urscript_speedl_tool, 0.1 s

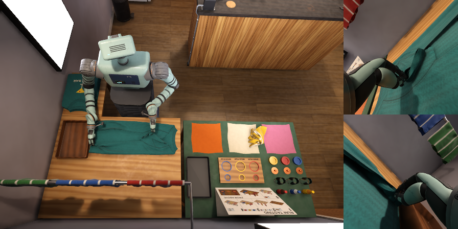R -549 1462 327, -1 82 -57, -1 -57 -82, 0, tips 15 37 102, 17 49 105, 4 47 104. L -87 1459 437, 4 97 -24, -15 24 96, 0, tips 13 -44 101, 19 -47 106, 4 -36 100. Base. Camera 1495, 4 93 37, 100 -4 0

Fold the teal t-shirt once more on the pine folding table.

speedl(in_tool([0.003, -0.006, -0.021, 0.00, 0.00, 0.00]), a=5) # right
rq_move(199) # right
set_thumb([-0.001, -0.074, -0.001]) # right
set_index([0.010, 0.062, -0.003]) # right
set_middle([0.000, 0.074, 0.000]) # right
speedl(in_tool([-0.004, 0.010, -0.010, 0.00, 0.00, 0.00]), a=5) # left
rq_move(220) # left
set_thumb([0.000, 0.061, 0.003]) # left
set_index([0.006, -0.057, -0.001]) # left
set_middle([-0.002, -0.064, 0.005]) # left
set_base([0.000, 0.000, 0.00])
